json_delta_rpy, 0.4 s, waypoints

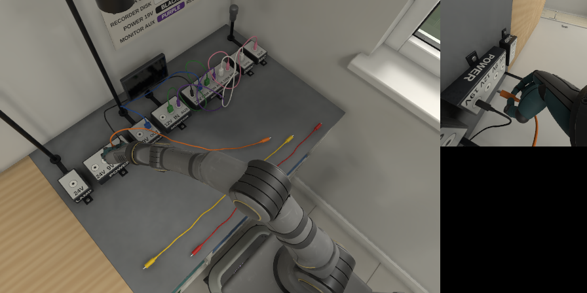R 676 153 894, 82 -20 -53, 25 97 1, 1, tips 15 29 90, 15 47 92, 6 38 53. Base. Camera 213 205 1655, 29 -34 -90, -70 -72 5

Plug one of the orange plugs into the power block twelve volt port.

{"arm": {"position": {"x": 5.1, "y": 1.0, "z": -8.1}, "rotation": {"roll": 0.1, "pitch": -0.2, "yaw": 0.0}, "thumb": {"thumb_x": 3.2, "thumb_y": 22.1, "thumb_z": -15.5}, "index": {"index_x": 5.0, "index_y": -21.1, "index_z": -16.7}, "middle": {"middle_x": 0.0, "middle_y": 0.1, "middle_z": 0.7}}, "base": {"forward": 0.0, "left": 0.2, "turn_left": 0.0}}
